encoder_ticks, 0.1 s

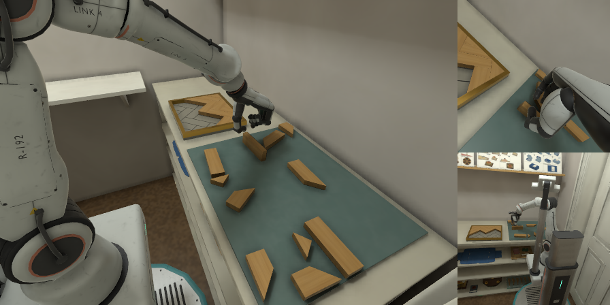R joints -28 10 109 -27 30 23, 605 278 912, -1 2 -100, 98 21 0, 11, tips 25 44 155, 25 90 156, 9 62 106, -14 57 94, -31 56 84. Torso joints 404. Base. Camera 272 -312 1326, 31 73 -61, 92 -39 0
1730,2156,3291,1741,2395,2307,11,25,44,155,25,90,156,9,62,106,-14,57,94,-31,56,84,404,0,0,2048

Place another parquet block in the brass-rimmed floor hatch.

1744,2139,3319,1623,2422,2463,12,25,43,155,24,90,156,9,62,105,-14,57,94,-30,56,85,404,0,0,2048
